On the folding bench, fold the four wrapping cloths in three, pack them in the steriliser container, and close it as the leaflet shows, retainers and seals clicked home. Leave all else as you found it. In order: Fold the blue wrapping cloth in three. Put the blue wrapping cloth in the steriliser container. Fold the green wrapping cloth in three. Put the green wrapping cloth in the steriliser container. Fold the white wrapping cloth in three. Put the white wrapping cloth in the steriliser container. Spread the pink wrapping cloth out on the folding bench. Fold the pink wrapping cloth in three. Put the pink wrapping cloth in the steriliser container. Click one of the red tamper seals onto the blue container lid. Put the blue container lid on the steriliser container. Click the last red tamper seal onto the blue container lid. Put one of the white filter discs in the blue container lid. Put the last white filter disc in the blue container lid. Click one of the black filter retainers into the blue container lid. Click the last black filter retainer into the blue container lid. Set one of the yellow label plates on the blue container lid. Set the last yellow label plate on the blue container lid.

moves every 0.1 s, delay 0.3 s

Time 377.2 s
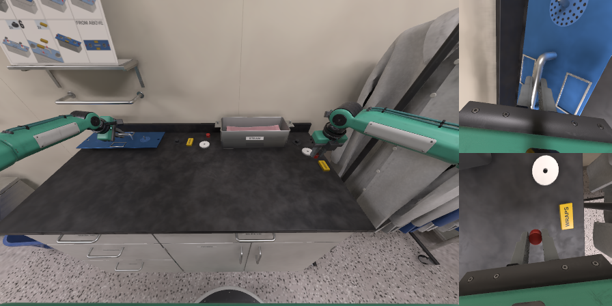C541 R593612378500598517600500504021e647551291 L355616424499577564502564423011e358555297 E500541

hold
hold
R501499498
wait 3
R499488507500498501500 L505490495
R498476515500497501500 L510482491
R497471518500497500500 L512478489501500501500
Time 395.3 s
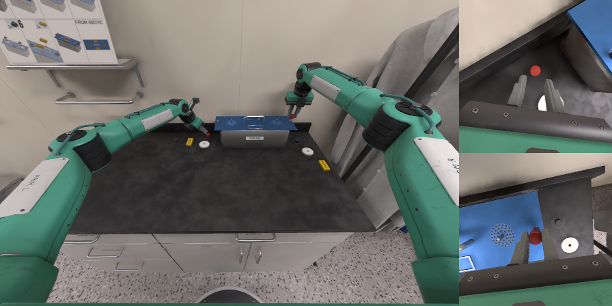C541 R577595432500599517600500500021e597546330 L462618437537584541575500434031e402565330 E500541

L501499499
hold
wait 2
R500500499
R501502500
R501504500
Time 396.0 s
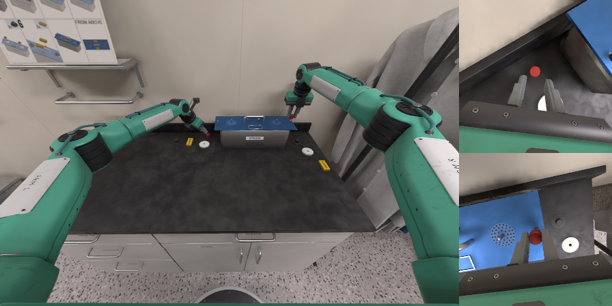C541 R577595432500599517600500500021e597546330 L462618437537584541575500434031e402565330 E500541

R501504500
hold
hold
hold
hold
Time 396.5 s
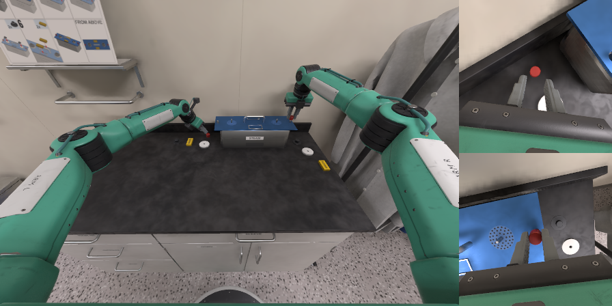C541 R577597432500599517600500500021e596547331 L462618437537584541575500434031e402565330 E500541

hold
R500500498
R500502497
R500503497
R501502498
R500501498
R499502498
R500502498
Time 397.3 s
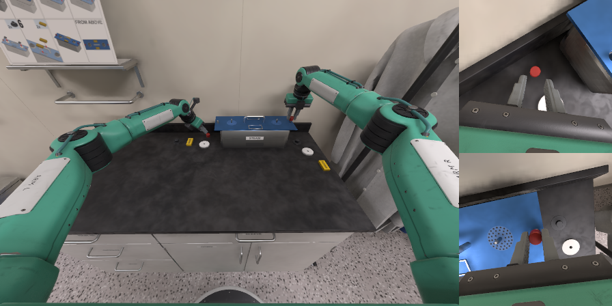C541 R577598432500599517600500500021e597548330 L462618437537584541575500434031e402565330 E500541

R500502498
R500502498
R500502498e493500503
R500502498
R500502498
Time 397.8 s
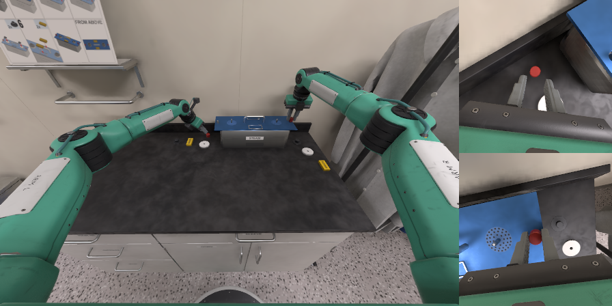C541 R577600432500598517600500500021e597549330 L462618437537584541575500434031e402565330 E500541

R500503498
R500502498
R500499498
hold
hold
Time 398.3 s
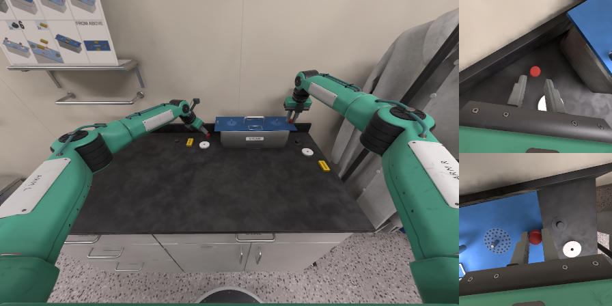C541 R578602432500598518600500500021e597549331 L462619437537584541575500434031e402566330 E500541

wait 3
R500500498500500500490
R500503498
R500506498
R500508498
R500510498
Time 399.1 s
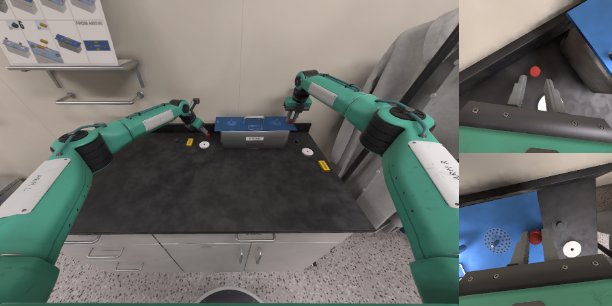C541 R578602432500598518600500500021e597549331 L462619437537584541575500434031e402566330 E500541

R500511498
R500512498
hold
R500513498
hold
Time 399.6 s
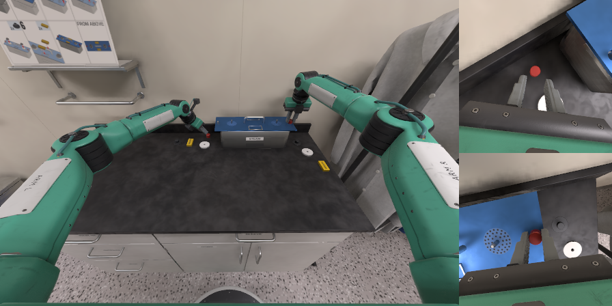C541 R578602433500598518600500500021e597550331 L463619437537583541575500434031e403566331 E500541

hold
hold
R500506499499500500500
R500511498
R500512498
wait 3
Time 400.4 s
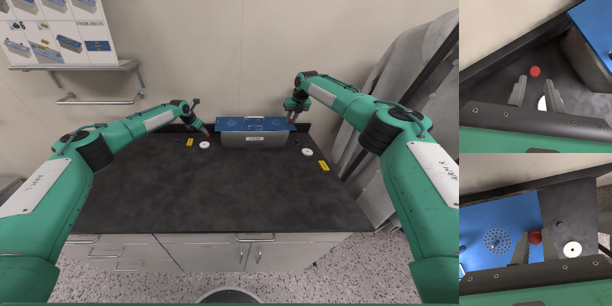C541 R577602433500598519600500500021e597550331 L463619437537583541575500434031e403566331 E500541

hold
R500511498
R500509498
R500508498
R500506498
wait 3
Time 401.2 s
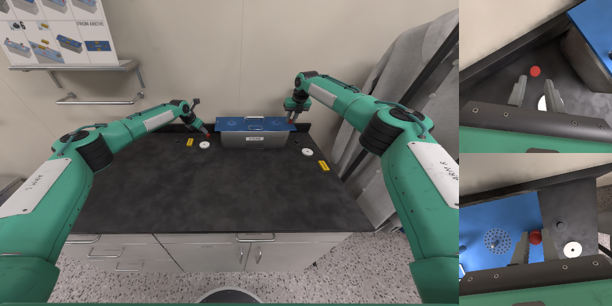C541 R577602433500598518600500500021e597550331 L462619437537584541575500434031e403566331 E500541

hold
hold
R500505498
R500504498
R500503498
R500502498
hold
hold
hold
hold
hold
R500501498
R500500498
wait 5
R500499498
hold
R500498498
hold
hold
hold
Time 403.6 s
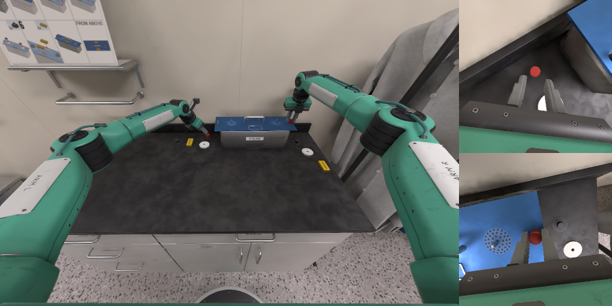C541 R577602432499598518600501500021e597550330 L462619437537584541575500434031e402566330 E500541

hold
R500498498500500499507
R500499498
R500499498500500499515
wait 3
R500496497
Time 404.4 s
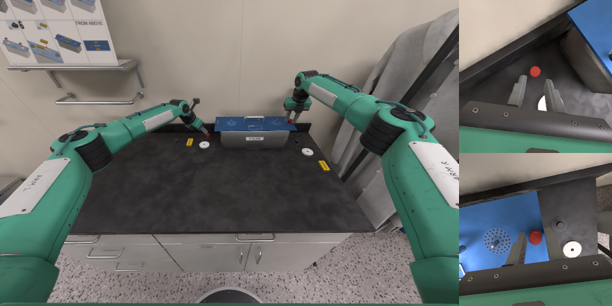C541 R577602432500598518600500500036e597549330 L462619437537584541575500434031e402566330 E500541

R500488496
R500482495500500500504
R499481495
R499485496
R500492497
hold
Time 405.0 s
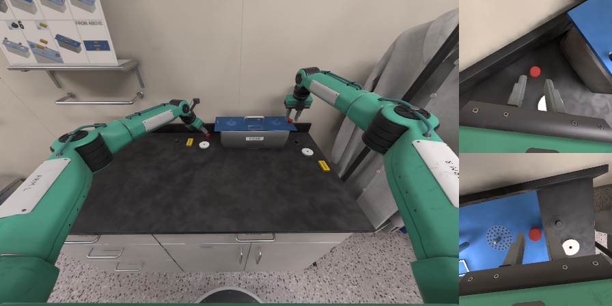C541 R577597431500598517600499500040e598547330 L462619437537584541575500434031e402566330 E500541

hold
hold
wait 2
R510498487500498501510
R521498477500497501520e533498485
R528497472500497501500
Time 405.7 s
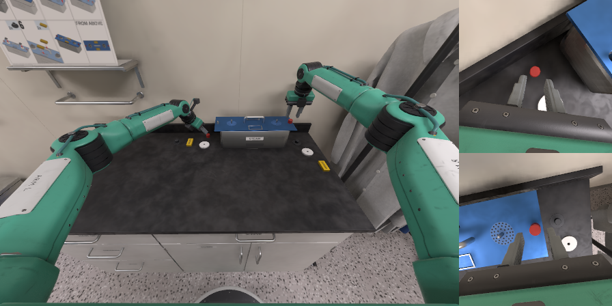C541 R577594431500598517600499500040e598546330 L462619437537584541575500434031e402566330 E500541

R525498473500496500504
R520504476500497500500 L501502500
R516511480500497500504 L502504502
R515515482 L503504502
R515515482500498500504 L502503502
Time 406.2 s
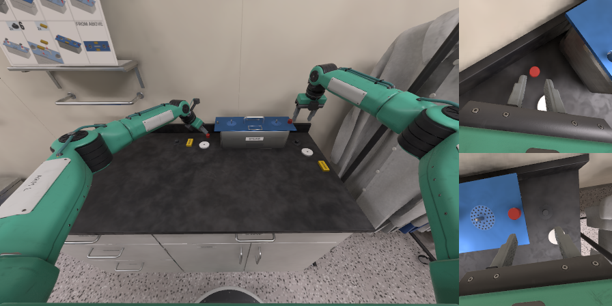C541 R588594420499598518600500506064e618546319 L462619437536584541575500434031e403566330 E500541

R514514481500497500500 L503503501
R513515481 L503503501
R510519486499499500500e509507492 L502504502
R505523491e504509496 L502504503
R502525494e501510500 L502505503
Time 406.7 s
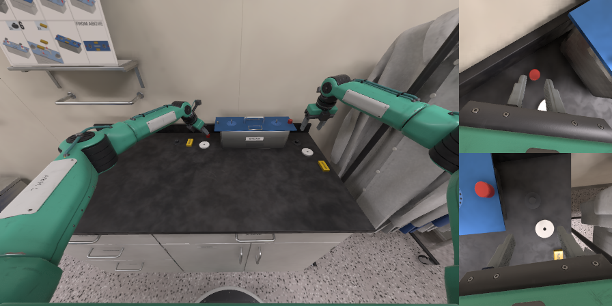C541 R597603410498598518599500510072e630550311 L464622438537584541575500434031e406568331 E500541

R502526493 L502505502
R503525493 L502505501
R503524493 L502504501
R501514496 L501502500
R500504498
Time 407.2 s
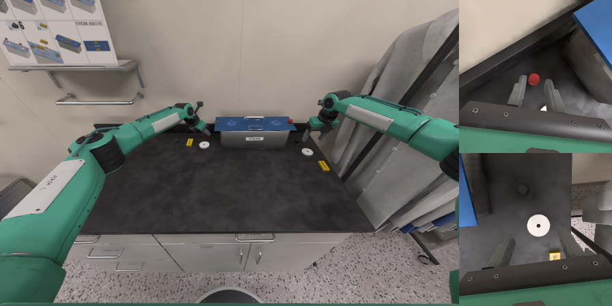C541 R600616406498599517599500511072e633555308 L466625441537584541575500434031e410569332 E500541

hold
hold
hold
L500499499
hold
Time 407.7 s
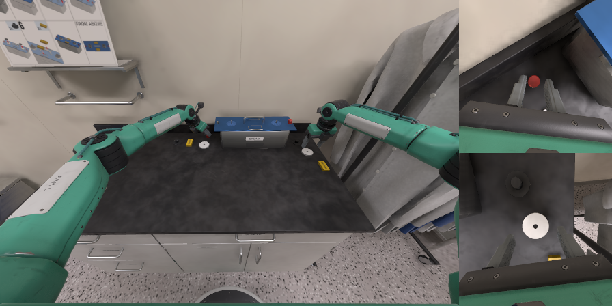C541 R601621405498599517599500511072e634557307 L466626441537584541575500434031e411570332 E500541

R499498500
hold
hold
hold
R499504499 L499501499
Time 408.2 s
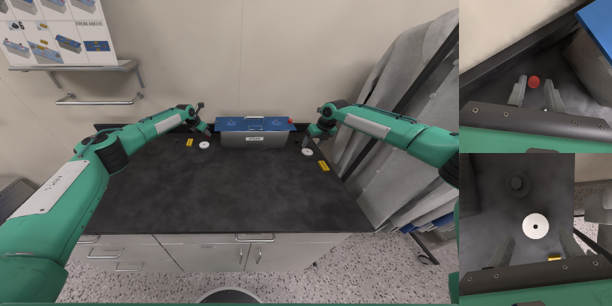C541 R601621405498599517599500511072e633557308 L466626441536584541575500434031e411570332 E500541

R499509500501500500497 L499504500
R499512501 L500506501500500501500
R499512502 L500505501
R499511502 L500504500
R499510501 L500504500500501500500
L500503499
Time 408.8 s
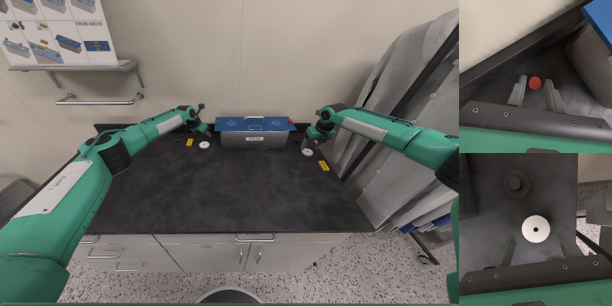C541 R600627406498598518599501511069e632559308 L466629442536584541575501434031e413571333 E500541

R499501499
hold
hold
hold
hold
L498498498
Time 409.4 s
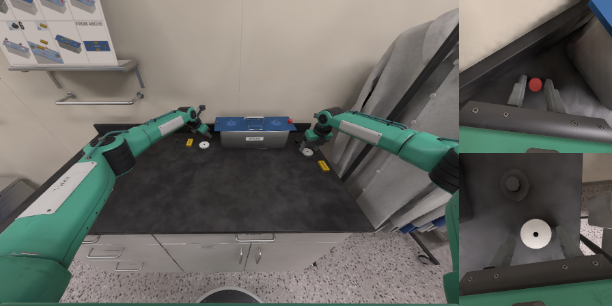C541 R600629407498598518599500511069e632561309 L467630443536584541574501433031e415572333 E500541

hold
hold
hold
L500499498500500500489
hold
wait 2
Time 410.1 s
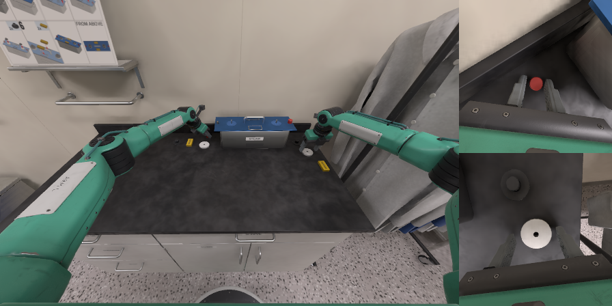C541 R600630407498598518599500511069e632561309 L467630442536584540574501433021e414572333 E500541

L499499499500500500490
L499499499500500500490
L499499498500500500490
hold
hold
hold
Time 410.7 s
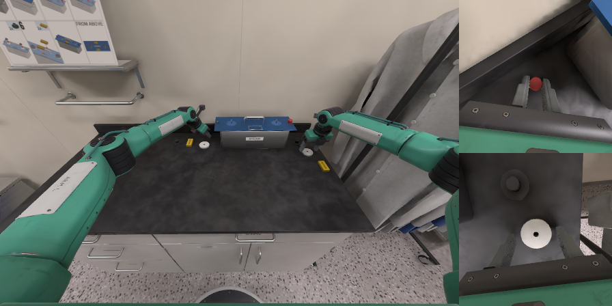C541 R600630407498598518599500511069e632561309 L467630443536584540574501433021e415572333 E500541

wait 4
R500499499
R500500499
R499501499
R499501499
R499501499500499499497
R499501499
R499501499
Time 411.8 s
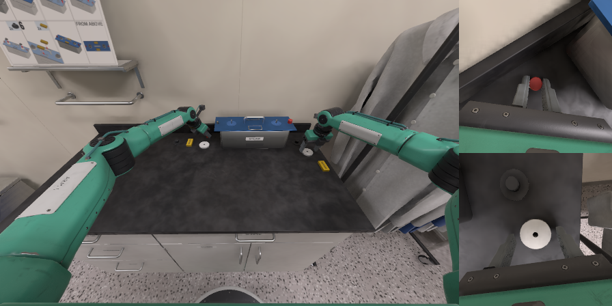C541 R600630407498598518599500511069e632561309 L466630443536584540574501433021e415572333 E500541

R499501499e496499504
R499501500
R499501500
R499501499
R499501499
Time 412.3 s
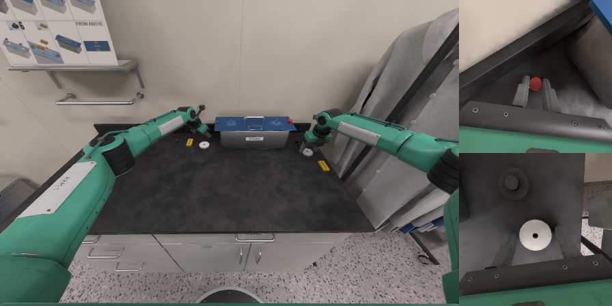C541 R600632407498598517599500512066e631561309 L466630443536584540574501433021e414572333 E500541

R499501499
R500501499
R500501499
R500502499
R500499499
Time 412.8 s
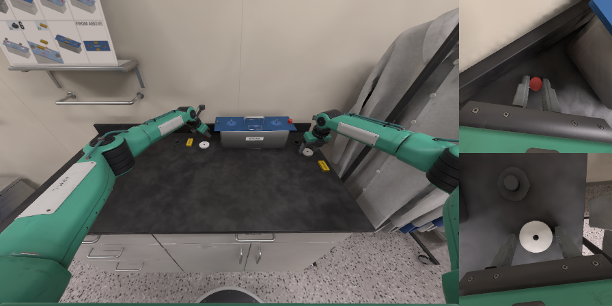C541 R600633407498598518599500512066e631561310 L466630443536584540574501433021e415572333 E500541

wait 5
R500499499500500500497
R500498499
hold
hold
R498498499500500499497
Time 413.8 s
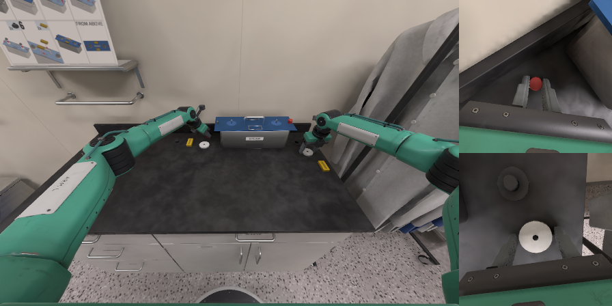C541 R601633407498598517599500512063e631561310 L466630443536584540574500433021e415572333 E500541

hold
R499498499500500500497
hold
R500499499500500500497
R499499499
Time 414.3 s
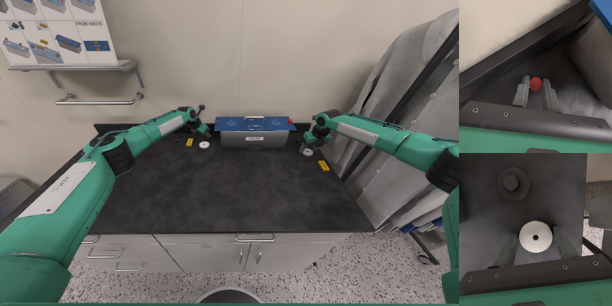C541 R600632407498599517599500512057e631561310 L466630442536584540574500433021e415572333 E500541

R499499499500500500497
hold
hold
R499499499500500500497
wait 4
R499491498 L498492496
R499484497 L496485494
R499480497 L495481494
R498480496 L496480493
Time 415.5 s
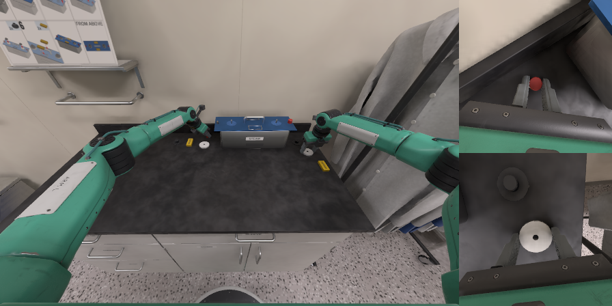C541 R601632407498599517599500512054e631561310 L466630442536584540574500433021e414572333 E500541

R497476497 L497477491
R495471497 L497473489
R494468496e498485501 L497470489
R493467496 L498469488e490485497
R493468496 L498470488e492483499
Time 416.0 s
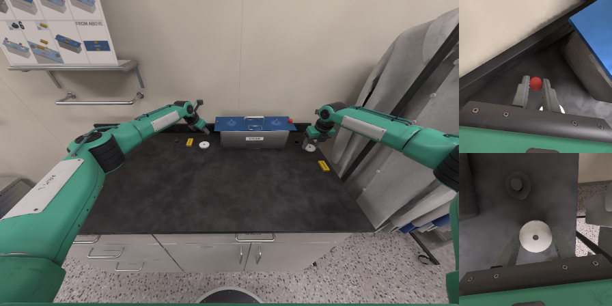C541 R600621406498599517599500512054e633557308 L465619439536584540574501433021e406566331 E500541

R493469497 L499471488
R489473502500501500500 L504476490
R484475507 L510478492
R482478508500502500500 L513482492
R482478509 L513482493
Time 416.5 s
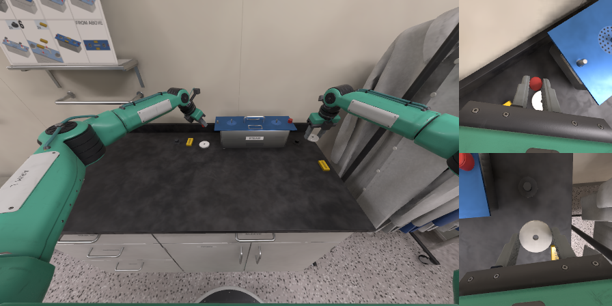C541 R597604405498599517599500511054e632548309 L465603433536584540574501433021e400557329 E500541

R482478508500501500500 L513482492
R482479509500502500500 L513483492
R479485512e477492517 L511489496
R476493516501502500500e473494520 L511495499
R475498518 L510500501
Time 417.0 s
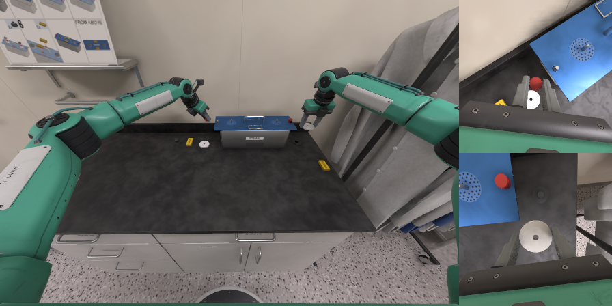C541 R587593410499599517600500509054e624544315 L472594430536584540574501433021e401552330 E500541

R475499518500502500500 L510501501
R475497517 L510499501
R475497517501502499500 L511499500
R475497517501502499500 L511499500
R476498517 L509499501
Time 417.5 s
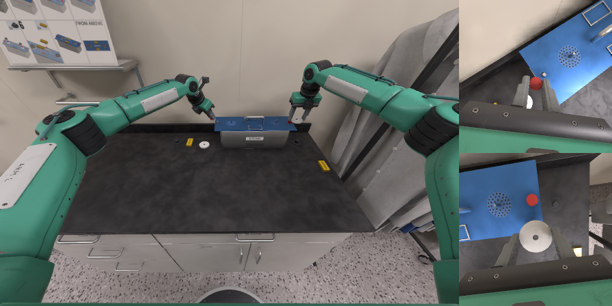C541 R575591419499599517600500505054e610543324 L478593430536584540574500433021e406552331 E500541

R482501513500501500500 L506500500
R488504509 L504502499
R492506507501501500500 L503502499
R493506507501501500500 L502502499
R493506507 L502502499
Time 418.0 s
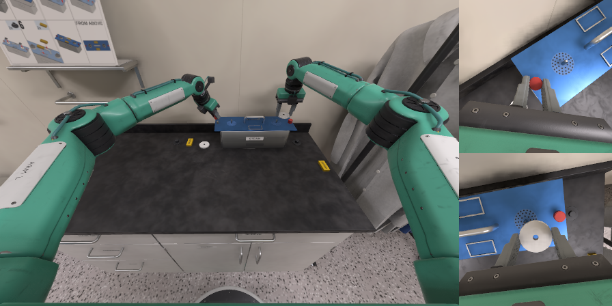C541 R564591428500599517600499502054e595544331 L483593431536584540574500433021e410552332 E500541

R492506506500501500500 L502502500
R495504503
hold
hold
hold
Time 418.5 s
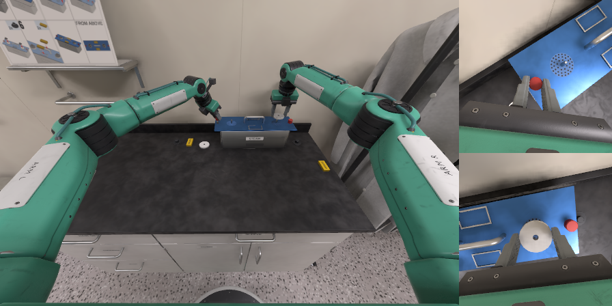C541 R559595433500599517600500501054e587546333 L484595432536584540574500433021e411553333 E500541

hold
hold
R500499497
hold
L500499498
hold
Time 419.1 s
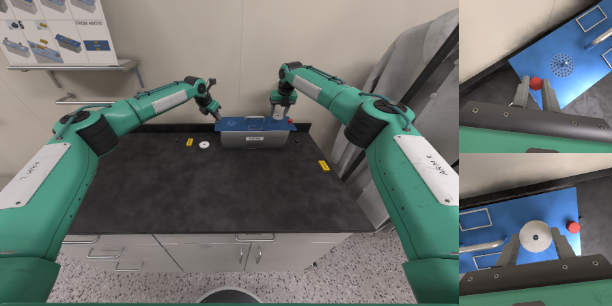C541 R559595433500599517600500501054e587546333 L484595432536584540574500433021e411553333 E500541

hold
hold
L498501498
L498503497
L498503498
L499503498
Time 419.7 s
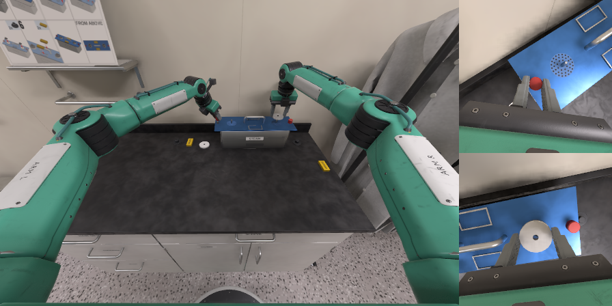C541 R560595432500599517600500501054e587546333 L484595431536584540574501433021e410553333 E500541

L500504499e504500500
Re493500502 L500504499e505501500
L500503499
L500502498
L499504498
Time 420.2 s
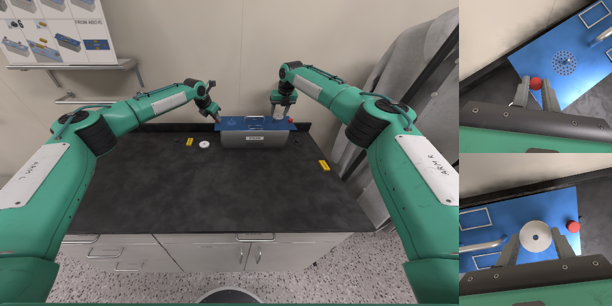C541 R560594432500599517600499501054e587545333 L483597431536584540574501433021e410553333 E500541

L499504499
L500504499
L500499498
hold
hold
